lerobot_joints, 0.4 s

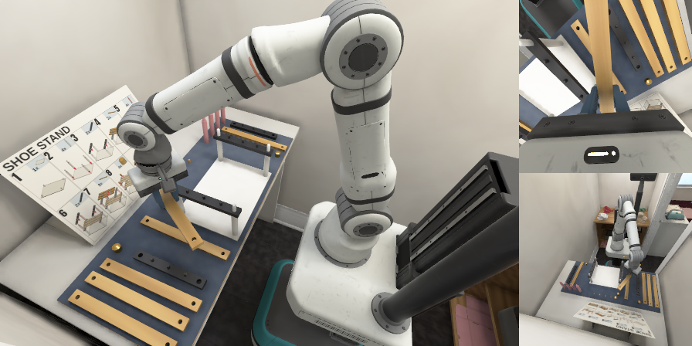R joints -18 16 107 0 56 49, 514 149 1054, 1 0 -100, 52 86 1, 27. Torso joints 503. Base. Camera 198 428 1572, 20 -64 -74, -93 -35 6
{"j1.pos": -18.1, "j2.pos": 15.8, "j3.pos": 107.3, "j4.pos": 0.2, "j5.pos": 56.5, "j6.pos": 49.1, "grip.pos": 24, "t1.pos": 502.7, "forward.pos": 0.0, "left.pos": 0.0, "turn_left.pos": 0.0}

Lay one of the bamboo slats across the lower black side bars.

{"j1.pos": -8.9, "j2.pos": 9.4, "j3.pos": 105.2, "j4.pos": 0.1, "j5.pos": 65.1, "j6.pos": 57.7, "grip.pos": 16, "t1.pos": 502.7, "forward.pos": 0.1, "left.pos": 0.0, "turn_left.pos": 0.0}
